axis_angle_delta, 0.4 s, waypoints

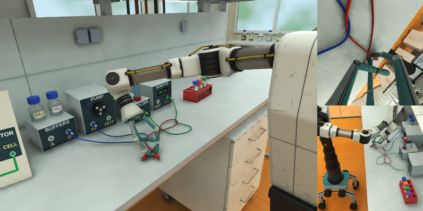R 477 15 7, -63 -5 -77, -77 -7 63, 40, tips 0 54 154, 11 7 199, -10 7 199. Camera -66 409 476, 72 -58 -38, -64 -77 -4

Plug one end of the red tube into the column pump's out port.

position: 0.0 0.0 0.0; rotation: -0.58 0.43 -0.69 0.2; gripper: 3.1; thumb: 0.0 0.0 0.0; index: -1.7 -1.0 -0.8; middle: 1.5 -1.0 -0.8
